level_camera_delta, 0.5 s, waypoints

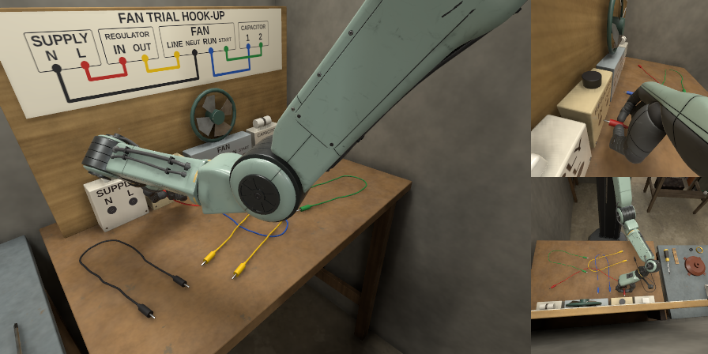R -278 415 662, -27 90 35, 80 0 60, 0, tips 23 41 129, 25 67 131, 8 54 76, -13 52 67. Base. Camera 465, -2 48 88, 100 4 0

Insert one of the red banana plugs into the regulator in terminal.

R497503503500500500499t501504498i501496498m500500500r500500500 B500500500
